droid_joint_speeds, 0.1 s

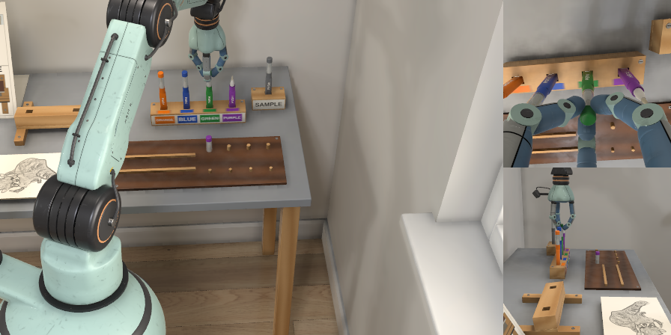R joints -6 40 67 -1 64 103, 599 68 947, 0 1 -100, -12 -99 -1, 8, tips 0 -11 146, 11 6 145, -11 6 146. Torso joints 250. Base. Camera -658 -606 2015, 65 29 -70, 41 -91 1

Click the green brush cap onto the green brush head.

[0.00, 0.03, 0.00, 0.00, -0.02, 0.00, 0.94, 0.000, 0.000, 0.000, 0.000, 0.000, 0.000, 0.000, 0.000, 0.000, -0.001, 0.000, 0.000, 0.00]
